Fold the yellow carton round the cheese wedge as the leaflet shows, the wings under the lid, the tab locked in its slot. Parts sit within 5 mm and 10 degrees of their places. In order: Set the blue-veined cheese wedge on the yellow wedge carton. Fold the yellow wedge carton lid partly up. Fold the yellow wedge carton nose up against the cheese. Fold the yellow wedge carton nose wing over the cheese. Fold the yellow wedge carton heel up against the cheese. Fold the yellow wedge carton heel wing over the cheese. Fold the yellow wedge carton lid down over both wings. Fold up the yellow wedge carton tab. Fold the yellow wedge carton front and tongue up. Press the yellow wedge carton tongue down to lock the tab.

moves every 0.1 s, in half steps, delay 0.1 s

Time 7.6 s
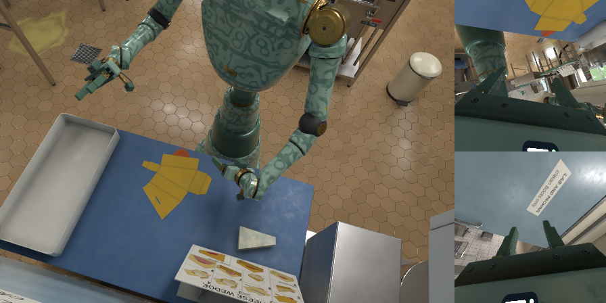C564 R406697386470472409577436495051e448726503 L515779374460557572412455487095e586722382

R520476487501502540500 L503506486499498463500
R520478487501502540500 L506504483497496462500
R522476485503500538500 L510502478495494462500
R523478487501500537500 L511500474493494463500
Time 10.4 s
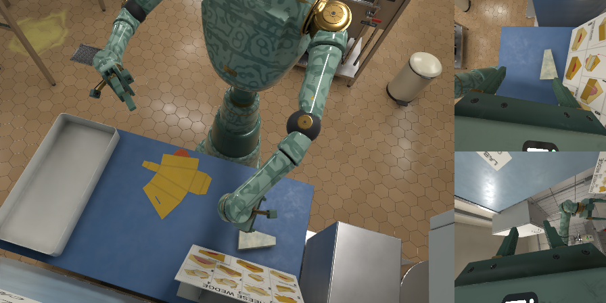C564 R442687374545472415530594485051e428710492 L542754312545588514467531411095e563682355

R518516502494496535500 L523450454474480486500e493470495
R511510503496496522500 L515466472483486491500
L508486490
R501500501 L500498500499500499500
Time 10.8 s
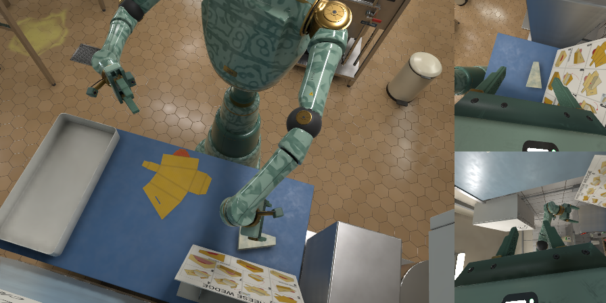C564 R445690374552479418511598482051e426708491 L546746305551586507481520404095e562676354

hold
hold
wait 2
R501496501501500501500
hold
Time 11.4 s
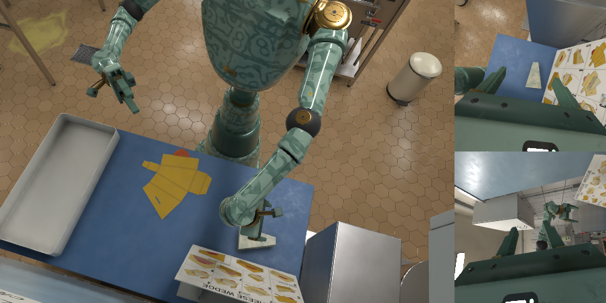C564 R445690374552479418511598482051e426708491 L546746305551586507480519404095e562676354

hold
hold
R506508503497498514500 L512476481487492495500
R513518505494494529500 L523452463476484489500
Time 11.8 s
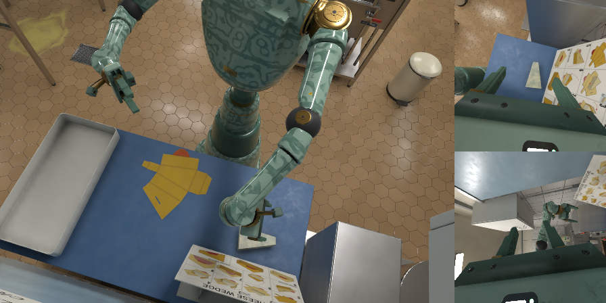C564 R445690374553480417510598482051e426707491 L546746305551586507480519404095e562676354

R514524506494494538500 L527440456471478489500
R514524506493492539500 L523442460472480490500
R511526506494492538500 L518462475482488492500
R510526508494492538500
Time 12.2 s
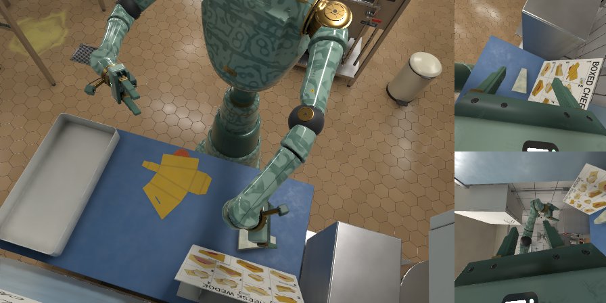C564 R447694375560489421488597478051e424705491 L551735296557582499494502400095e562671353

R505528509494492538500 L501498499
R504530510494490538500 L500498500500500500500
R502530511496488537500
R501530513496488537500
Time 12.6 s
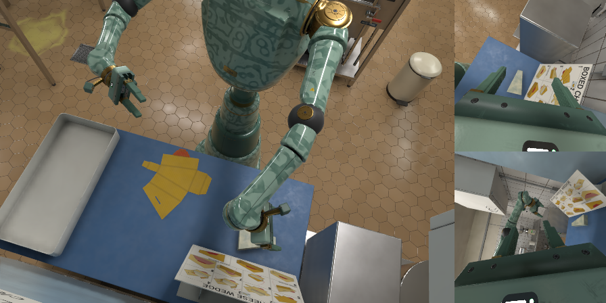C564 R449700377566502425464589472051e422702490 L552734295559581497496500400095e561670353

R498532513496488537500
R497532514494488538500
R494532517496488537500
R491532517496486537500
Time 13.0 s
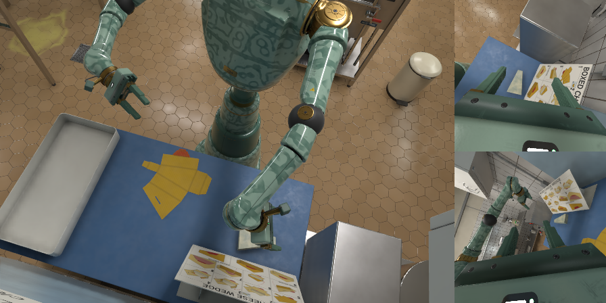C564 R448707379569518430445575464051e419698490 L552734295559581497496500400095e562670353

R488534516497486535500
R485534519497484535500
R484534520497484535500
R479534522497484535500
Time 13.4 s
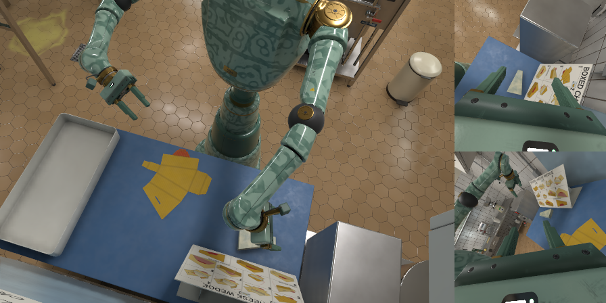C564 R446714383569533436432558456051e417694490 L552734295559581497496500400095e562670353

R476534522500484535500
R473532524500482535500
R472532526500482535500
R469532528501482534500
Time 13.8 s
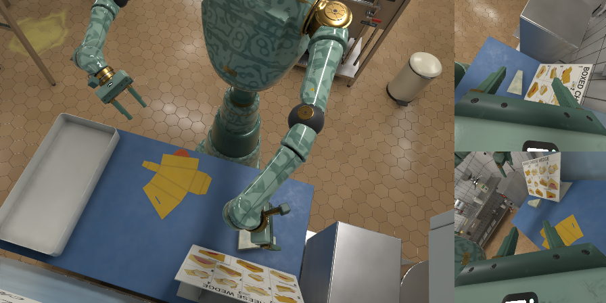C564 R441721387566550444425539446051e415690490 L552734295559581497496500400095e562670353

R465530530501480534500
R463530531503480533500
R462528532503478533500
R457526533504478534500
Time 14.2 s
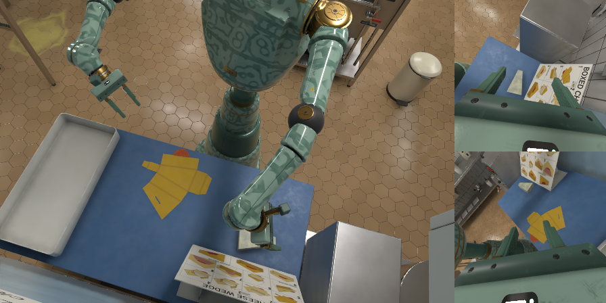C564 R434728393559565453426521436051e414686490 L552734295559581497496500400095e562670353

R454524536506478533500
R452524539507480531500
R450522540509478530500
R450518540509478527500
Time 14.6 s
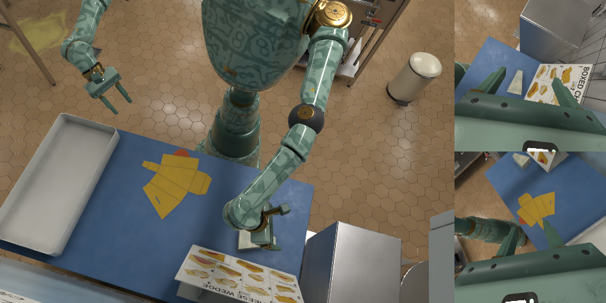C564 R424733400549579463434506425051e412681491 L552734295558581497496500400095e562670353

R468510527506486519500
hold
hold
hold
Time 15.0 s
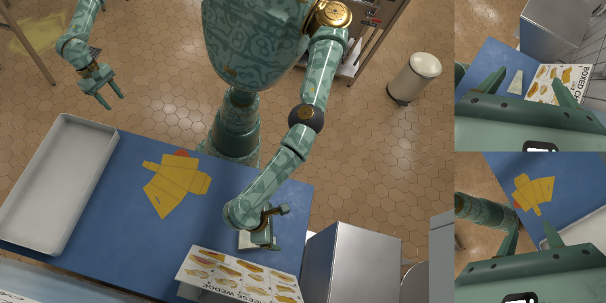C564 R417736406541587471442501419051e411678491 L551734295559581497496500400095e562670353

hold
hold
R500504500 L500504500
R500512500e500512500 L501514501e496506498
R500524500e499524501 L501524501e499516499
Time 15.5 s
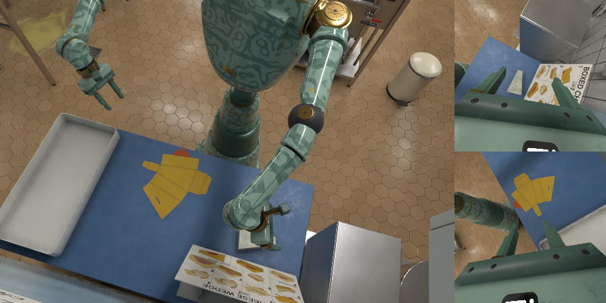C564 R417736405541587471441501419051e411678491 L552734295558581497496500400095e561671353

R501532501e499534501 L500532500e502528496
R500540500e499542501 L500540500e500538497
R500548500e500546500 L501550501e499546499
R501550501e500544500 L501548501e499544499
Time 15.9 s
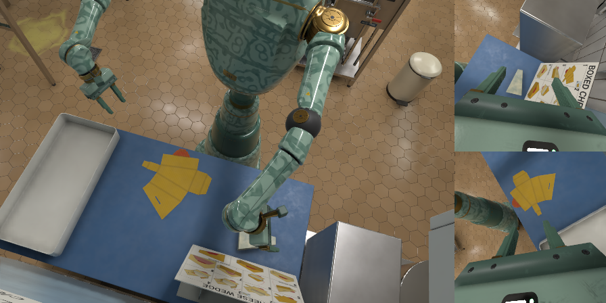C564 R417743405541587471441501419051e411685491 L552741295559581497496500400095e561676353

R501544501e499540501 L500544500e499540499
R501540501e499540501 L500540500e502538496
R500538500e497540500 L499538501e504536496
R500538500e497542500 L501538501e506536495
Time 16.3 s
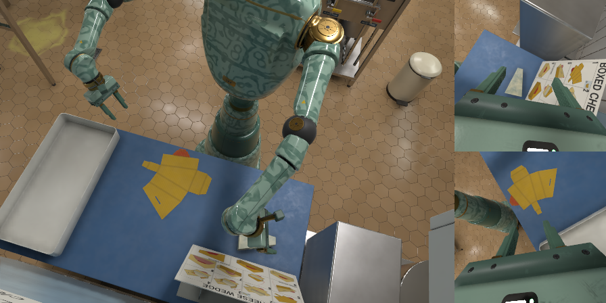C564 R417753405541587471442501419051e411694491 L552751295559581497496500400095e561685352

R500538500e499540501 L501538501e504536496
R501536501e499536501 L501536501e503534494
R501532501e496534501 L500530500e503530494
R501534501e496538501 L501532499e505532493
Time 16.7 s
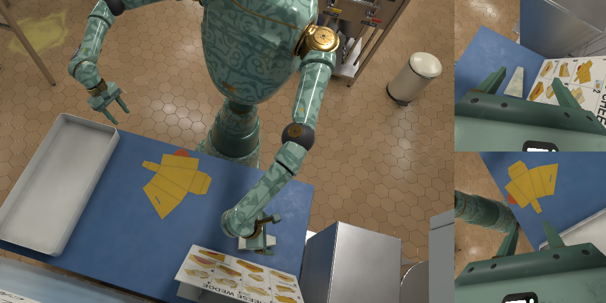C564 R417761405541587471441501419051e410702491 L551759295559581497496500400095e562692351

R501542501e497542500 L501540501e505538493
R500538500e497538500 L501540501e505536493
R500534500e496536501 L500534500e505532493
R501536501e496540501 L500536500e505534493
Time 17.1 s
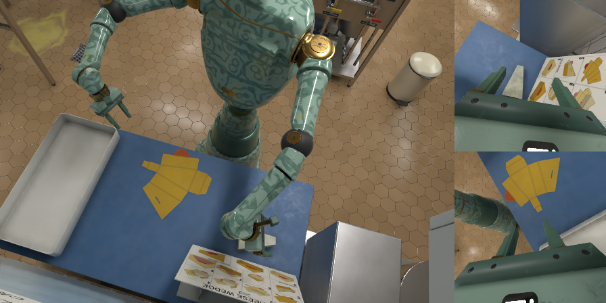C564 R417769405541587471441501419051e410710491 L552766295559581497496500400095e563699350

R501540501e496542501 L501540501e505536493
R500538500e497540500 L501540501e506536492
R500536500e496538501 L500536500e506534492
R501538501e496540501 L500538500e506536492
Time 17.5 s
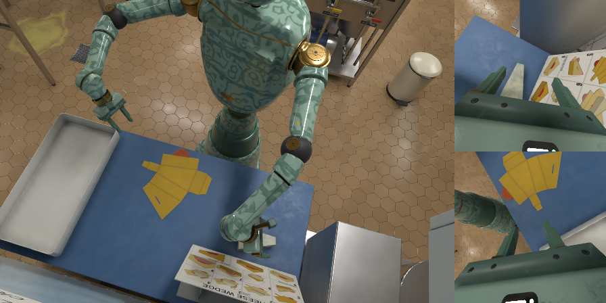C564 R417777405541587471441501419051e409718491 L552774295559581497496500400095e564706349

R501536501e496540501 L501536501e506534492
R500534500e496538501 L501534501e506532492
R500534500e494536500 L501534501e506530492
R501538501e494538500 L501538501e505534490
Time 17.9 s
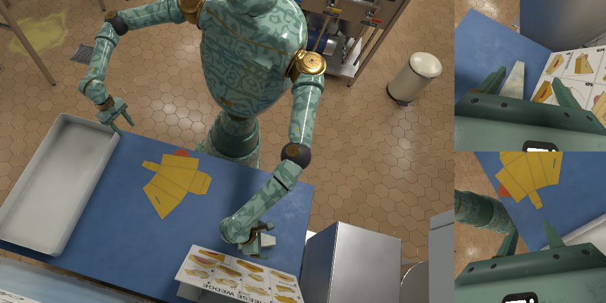C564 R417784405541587471441501419051e408726492 L551782295559581497496500400095e566713347

R501538501e496540501 L500538500e505534490
R500536500e496540501 L500536500e508534490
R500536500e494538500 L500534500e508532490
R501532501e493538501 L501532501e509532489
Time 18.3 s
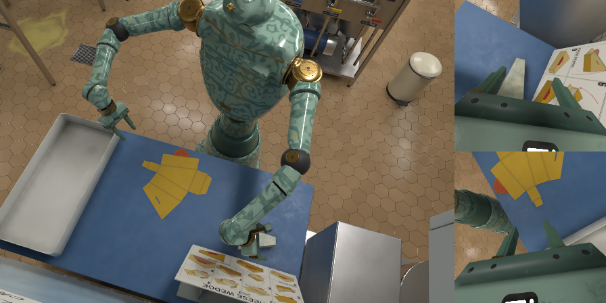C564 R417792405541587471441501419051e408734492 L551790295559581497496500400095e567720345

R501524501e493536504 L501524501e510526488
R499514501e494524503 L501514501e509514492
hold
hold
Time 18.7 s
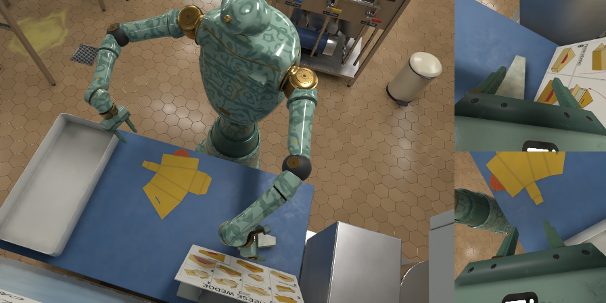C564 R417798405541587471441501419051e406741492 L552796295559581497496500400095e569725343

hold
hold
hold
R501500501 L502530517500502500500
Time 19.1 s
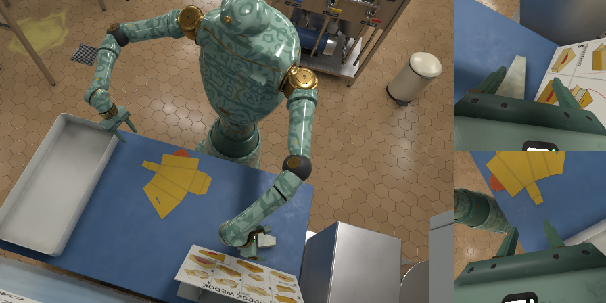C564 R417798405541587471441501419051e406741492 L552795295558581497496500400095e569725343

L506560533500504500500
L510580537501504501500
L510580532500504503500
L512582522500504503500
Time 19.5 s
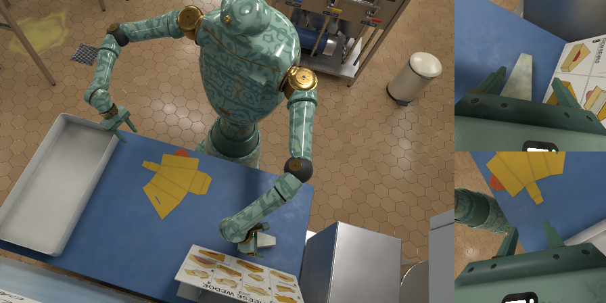C564 R417798406541587471441501419051e406741492 L552806300558581496494500400095e572730343

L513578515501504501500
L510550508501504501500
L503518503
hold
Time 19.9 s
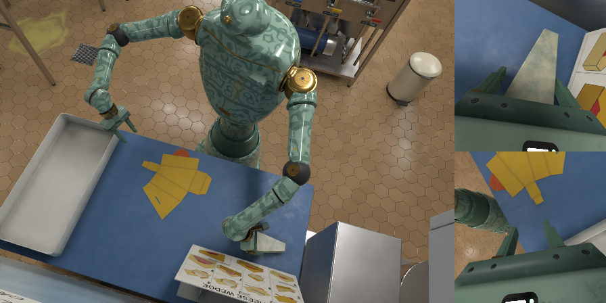C564 R417798405541587471441501419051e406741492 L555821304557582495491501400095e573739344

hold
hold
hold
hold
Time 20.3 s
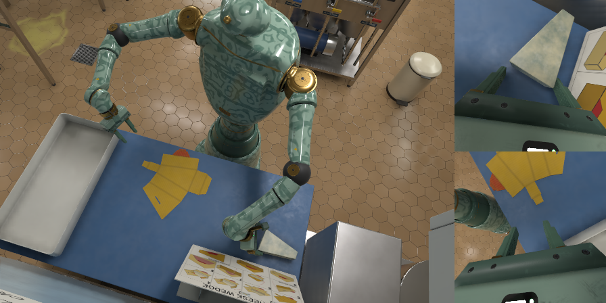C564 R417798405541587471441501419051e406741492 L555821304557582495491500400095e573739344

hold
L523500490500516500511
L546500477499532499500
L558502471499538499500
L559502473500538500489
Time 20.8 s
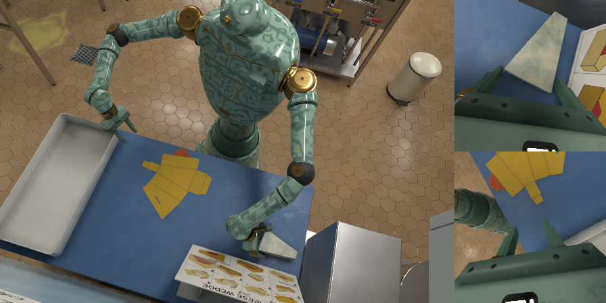C564 R417798405541587471441501419051e406741492 L559821301556582489480500402106e578737344

L558502474500526500500
L555502477
L536502486
hold
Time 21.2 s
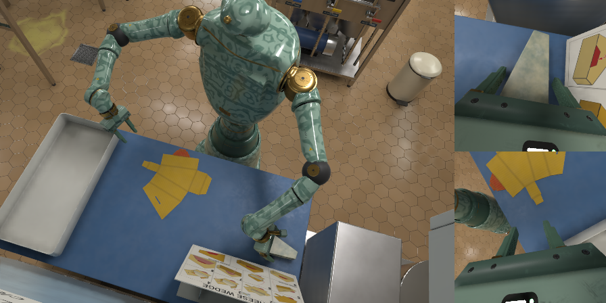C564 R417798406541587471441501419051e406741492 L571821296553582478462500407095e590735344

hold
hold
L520500492499508501500
L539500486499512501500
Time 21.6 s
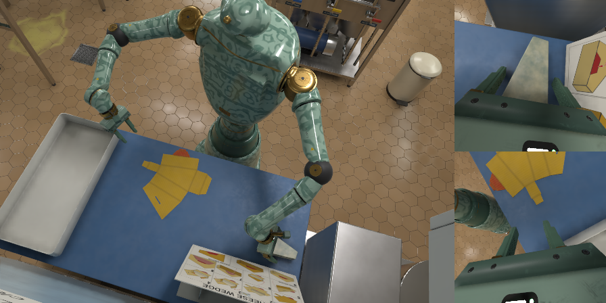C564 R417798406541587471441501419051e406741492 L572821296553582479462500407095e591735344

L533500489500508500500
L513500496
hold
R500500500
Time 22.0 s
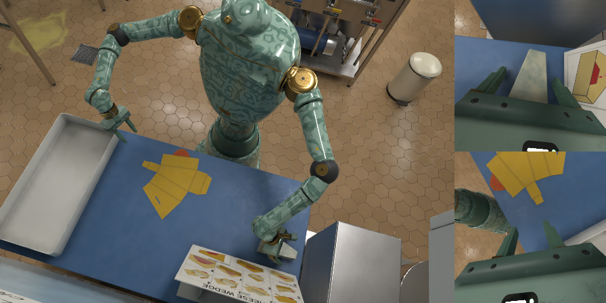C564 R417798406541587471441501419051e406741492 L578822293552582475457500410095e595735345

hold
hold
L490498504500502500490
L481498506
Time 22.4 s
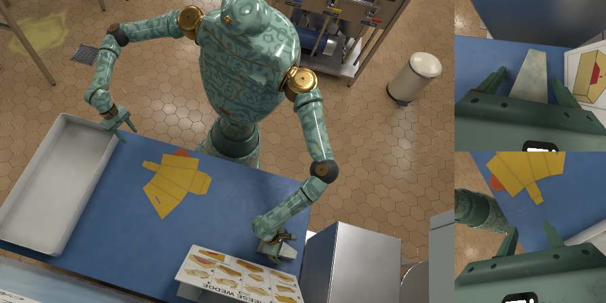C564 R417798405541587471441501419051e406741492 L578822294552582475457500409095e595735345

L484498506
hold
hold
hold
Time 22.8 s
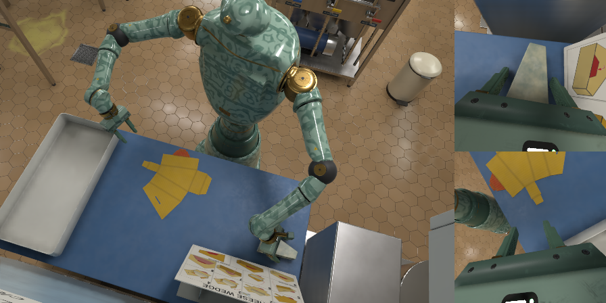C564 R417798405541587471441501419051e406741492 L575821294552582475457500410085e594735345

L500498500500500500493
hold
hold
hold
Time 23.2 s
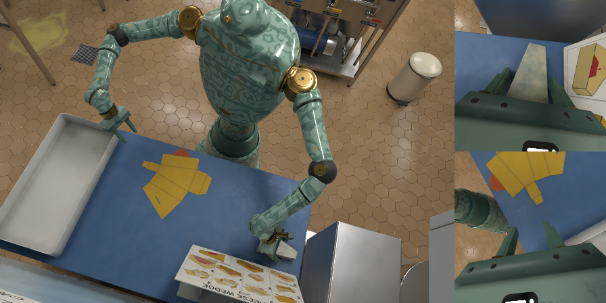C564 R417798405541587471441501419051e406741492 L575821294552582475457500410078e594735345

hold
hold
L501500501500498500479
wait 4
L501492501
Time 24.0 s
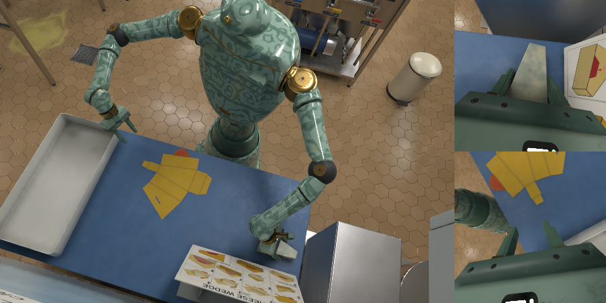C564 R417798405541587471441501419051e406741492 L575821294552582475457500410065e594735345

L500456506
L498412507
L497386511
L498382515
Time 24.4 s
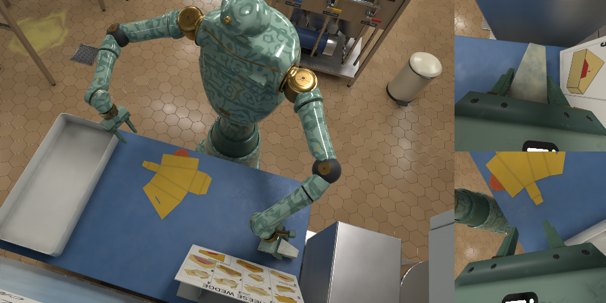C564 R417798405541587471441501419051e406741492 L575813295552582475457500410065e597730345

L496384517
L498386518
L498388518
L496386520
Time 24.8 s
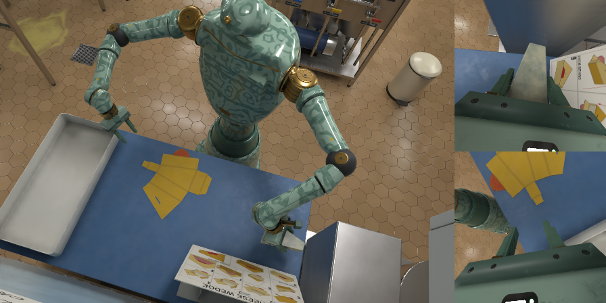C564 R417798405541587471441501419051e406741492 L574790298552582475457500410065e604718346

L495386521501500501500
L498386521e513440515
L498386521
L495386521
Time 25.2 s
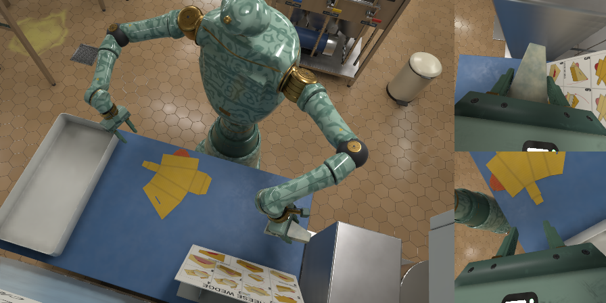C564 R417798405541587471441501419051e406741492 L574767302551582475457500410065e609707349

L493386522
L495392521
L499428514
L500470506
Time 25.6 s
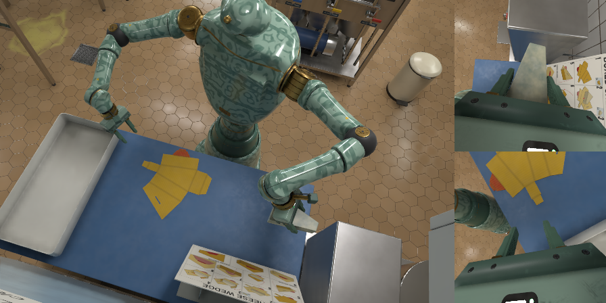C564 R417798405541587471441501419051e406741492 L573745306551582476457500410065e609695352

hold
hold
hold
hold
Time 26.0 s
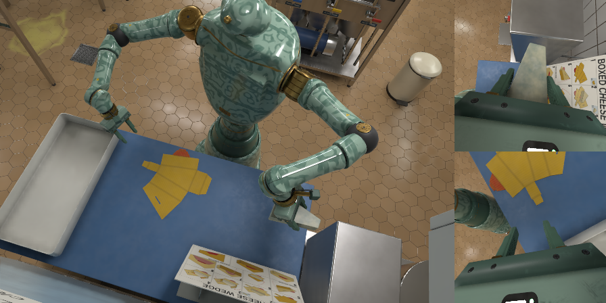C564 R417798405541587471441501419051e406741492 L573742306552582476457500410065e609693353

hold
hold
B500498504
B499493517
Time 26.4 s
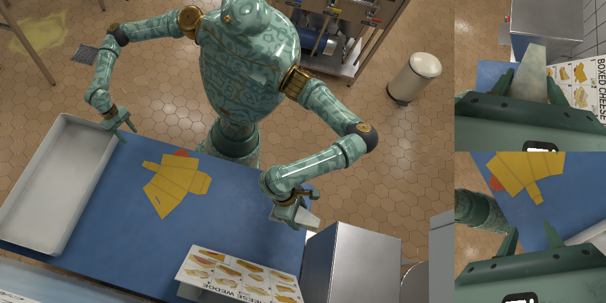C564 R417798405541587471441501419051e406741492 L573742306552582476457500410065e609693353

B497487536
B496482551
B495478562
B495476566
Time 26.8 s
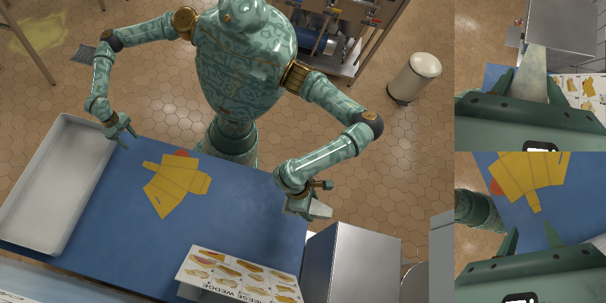C564 R421798396544587476451501413051e401741484 L586742316554582482468500405065e615693363

B496477563
B497480554
B497486539
B498494519
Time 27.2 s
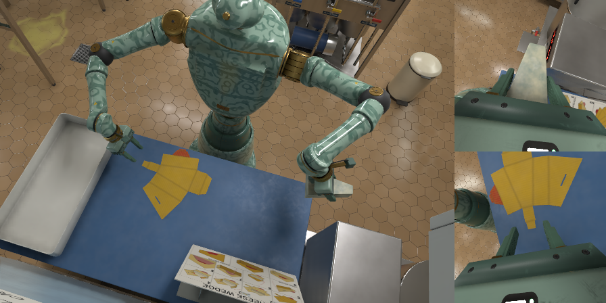C564 R428798384547587484466501406051e394741466 L604741332556582491484500401065e626693385

hold
hold
hold
hold
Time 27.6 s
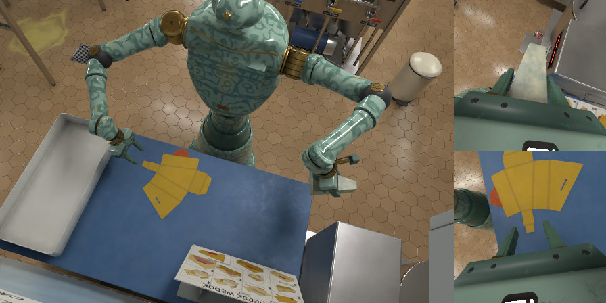C564 R429798382548587485468501405051e393741462 L607742334556582492486500401065e628693390

hold
hold
hold
hold
hold
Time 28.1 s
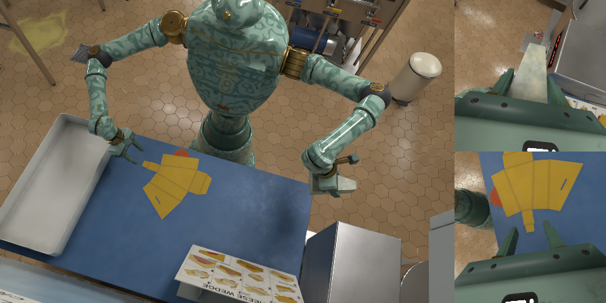C564 R429798383548587485468501405051e393741462 L607742334556582492486500401065e628693390

L489502494506514499500
L476510487513528500500
L469512481517534499500
L467512482517536499500
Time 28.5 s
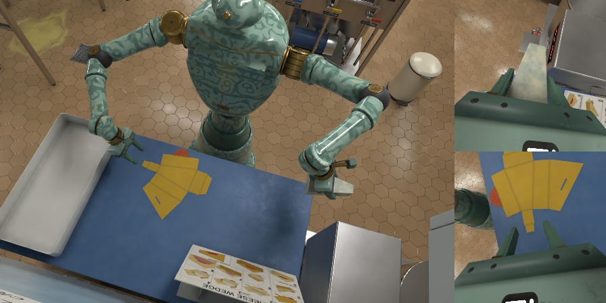C564 R429798383548587485468501405051e393741463 L604743332556583490474506404065e626693388

L466514483516536501500
L466516485516534501500
L466516485516534501500
L465516486516536501500
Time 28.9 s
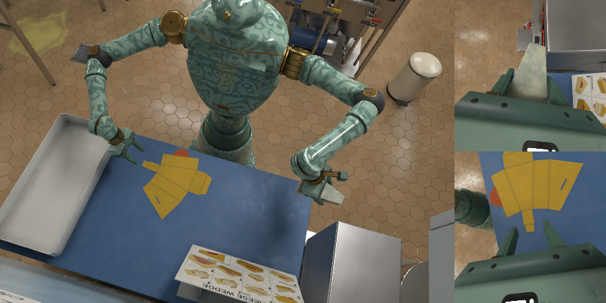C564 R429798383548587485468501405051e393741462 L597747328553584487451518415065e622693385

L463516487516536501500
L464518488515536499500
L462520489514534502500
L460520490514536502500
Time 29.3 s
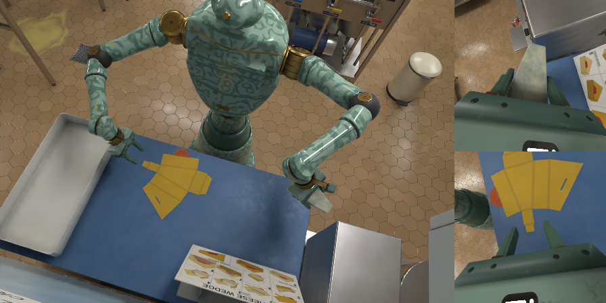C564 R429798383548587485468501405051e393741462 L589751325549586484431527433065e618695382

L458520491516536501500
L458522491516536501500
L456524492514536502500
L455524494512536503500
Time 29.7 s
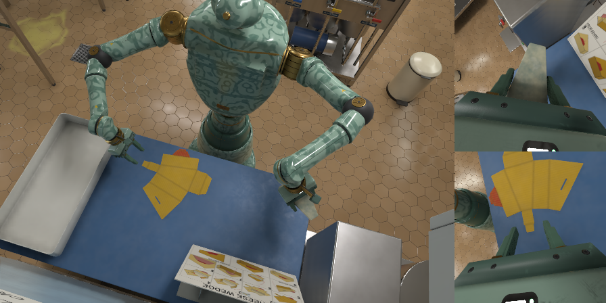C564 R429798383548587485468501405051e393741463 L581757323543588482416532456065e613696378

L456524496512536503500
L454524497515536504500
L453524498515536504500
L452526501513536505500
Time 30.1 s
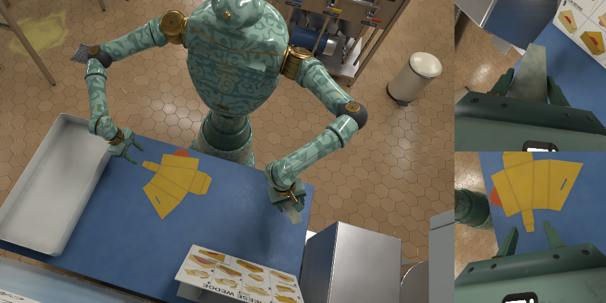C564 R429798383548587485468501405051e393741462 L571762321536591481407534483065e609699376

L452526501513536505500
L451528503513536505500
L449528504511536506500
L449528504511538506500
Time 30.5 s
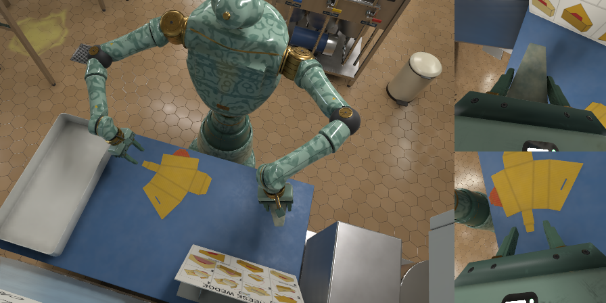C564 R429798383548587485468501405051e393741462 L561769321528594481405531511065e604702373

L451526508511536506500
L447526509510536506500
L447528509511536508500
L450526510511534508500
